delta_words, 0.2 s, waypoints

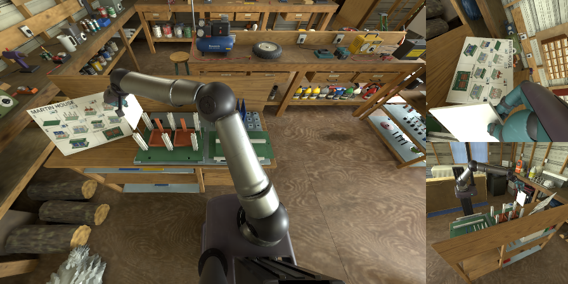R -425 466 524, -5 87 49, -100 -5 -2, 0, tips 15 39 124, 20 54 126, 6 54 125, -10 41 57, -20 36 58. Base. Head 0 56. Camera 808, 0 83 56, 100 0 0

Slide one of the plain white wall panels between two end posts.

R left 5 down 14 near 9 tipaway 0 open 1t504528487i499483493m499489494r500500500l501500500 B500500500
